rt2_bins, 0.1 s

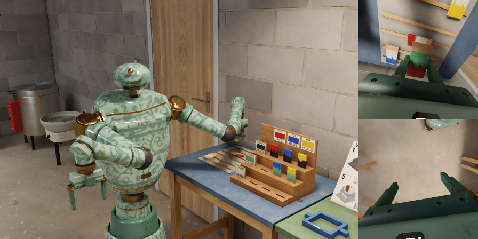R 407 -399 995, 0 0 -100, 0 100 0, 110. L 99 701 905, 0 6 -100, -100 0 0, 44. Base. Camera 1594 -861 1663, -77 57 -29, 60 80 -3

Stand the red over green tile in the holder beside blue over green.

0 128 128 128 128 128 128 0 141 118 136 136 128 129 174 128 128 128
